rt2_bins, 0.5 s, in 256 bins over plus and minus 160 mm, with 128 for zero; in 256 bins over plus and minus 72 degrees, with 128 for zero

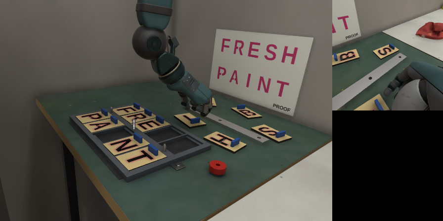R 311 -422 51, 60 -2 -80, -32 -92 -22, 19, tips 16 23 124, 16 70 125, 6 44 74. Base. Camera -320 -415 285, 93 11 -36, 14 -99 5

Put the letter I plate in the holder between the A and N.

0 136 123 126 110 132 140 204 128 128 128 128 128 128 128 128 128 128 128 128
